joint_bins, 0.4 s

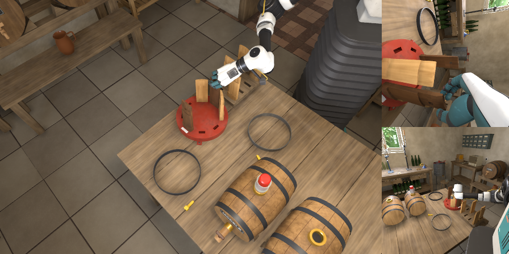R joints -11 53 96 -4 -78 32, 324 -643 982, -39 -59 -71, 84 -54 -2, 25, tips 15 27 125, 24 67 125, 7 67 125, -10 40 66, -22 40 59. Torso joints 454. Base. Camera 1128 -551 1909, -50 -14 -85, -20 98 -5

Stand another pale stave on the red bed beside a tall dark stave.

105 153 164 141 98 150 67 128 128 128 128 128 128 128 128 128 128 128 128 128 128 129 128 128 128 128
